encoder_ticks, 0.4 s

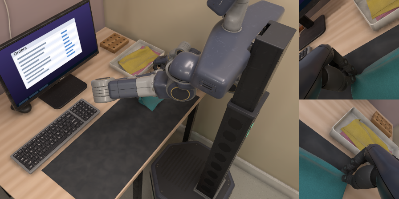R joints -19 -11 10 115 1 -67 6, 400 -149 759, -1 5 -100, 100 8 0, 0, tips 16 38 126, 25 49 125, 8 52 126, -10 43 56, -22 42 51. L joints 24 70 -125 110 19 -79 117, 385 48 760, 0 -5 -100, -100 -8 0, 0, tips 14 -39 124, 24 -49 125, 2 -49 124, -11 -43 56, -22 -42 51. Torso joints 544. Base. Camera -209 850 1843, 37 -56 -74, -81 -59 4
1828,1921,2167,3357,2063,1286,2118,0,16,38,126,25,49,125,8,52,126,-10,43,56,-22,42,51,2315,2840,629,3304,2269,1153,3378,0,14,-39,124,24,-49,125,2,-49,124,-11,-43,56,-22,-42,51,544,0,0,2048

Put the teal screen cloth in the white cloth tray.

1829,1922,2168,3362,2064,1280,2116,0,18,71,111,18,33,119,5,37,118,-10,43,56,-21,41,51,2317,2843,631,3307,2271,1152,3376,0,19,-67,111,19,-34,118,5,-40,119,-11,-43,55,-22,-42,51,544,0,0,2048
